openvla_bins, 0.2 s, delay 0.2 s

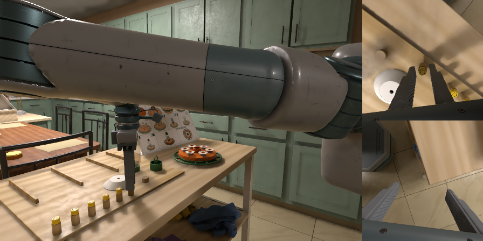R 423 -39 1105, -20 98 6, -46 -15 87, 97. L -149 183 641, 0 99 17, 15 17 -97, 28. Base. Camera 1154, 0 -99 -17

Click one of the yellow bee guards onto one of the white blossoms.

128 128 128 128 128 128 193 128 128 128 128 128 128 18 128 128 128
